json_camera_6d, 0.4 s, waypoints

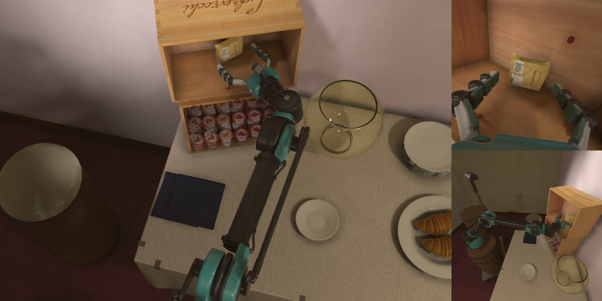R 31 -279 1545, -55 -64 54, 82 -52 23, 110. Camera 2408, -3 -45 -89
{"arm": {"position": [0.031, -0.279, 1.545], "rotation": [-0.132, -0.567, -0.813, 0.823, -0.520, 0.228], "gripper": 0.110}}

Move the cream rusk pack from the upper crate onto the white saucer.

{"arm": {"position": [0.016, -0.298, 1.556], "rotation": [-0.124, -0.575, -0.809, 0.850, -0.482, 0.213], "gripper": 0.110}}
